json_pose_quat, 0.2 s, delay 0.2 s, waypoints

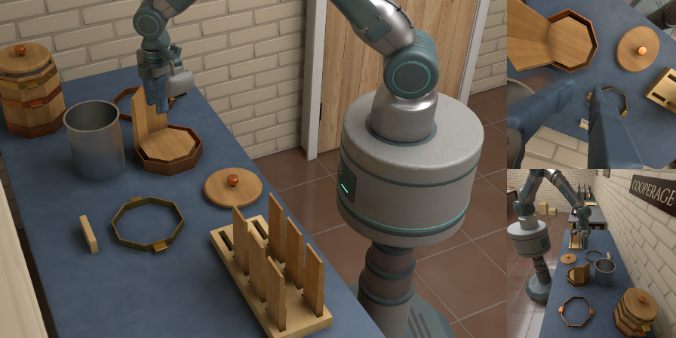R 606 -172 241, 0 1 -100, -48 88 0, 27. Base. Camera 607 1327 1247, -12 -77 -63, -99 16 -1
{"arm": {"position": [0.606, -0.172, 0.241], "rotation": [0.002, -0.248, 0.969, 0.003], "gripper": 0.027}, "base": [0.000, 0.000, 0.000]}

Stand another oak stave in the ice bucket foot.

{"arm": {"position": [0.555, -0.032, 0.241], "rotation": [-0.001, 0.134, 0.991, 0.004]}}
